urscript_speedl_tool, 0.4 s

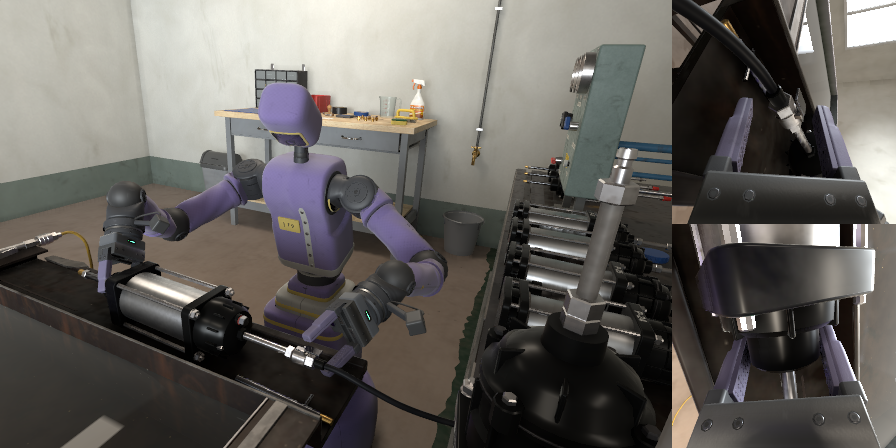R -370 364 624, 14 74 -65, -37 -57 -73, 52. L -7 356 457, -65 27 -71, -45 -89 8, 49. Camera 408, 1 35 94, 100 -4 0

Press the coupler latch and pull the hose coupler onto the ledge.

speedl(in_tool([0.000, 0.000, 0.000, 0.00, 0.00, 0.00]), a=5) # right
rq_move(99) # right
speedl(in_tool([0.001, 0.000, 0.035, 0.00, 0.00, 0.00]), a=5) # left
rq_move(71) # left
